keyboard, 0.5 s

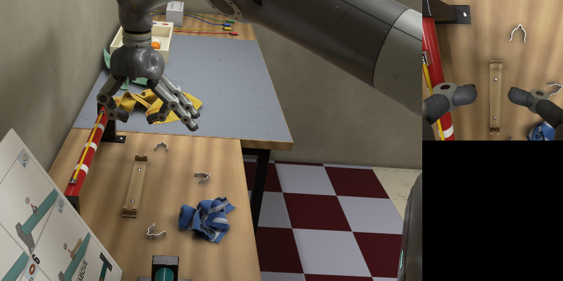R -123 476 930, 2 100 0, 100 -2 -2, 39, tips 0 -32 158, 30 125 157, 0 30 160, -30 124 157. Base. Camera 586, 4 48 87, 100 -9 0

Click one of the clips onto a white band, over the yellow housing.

> d47 f39 w57 e1
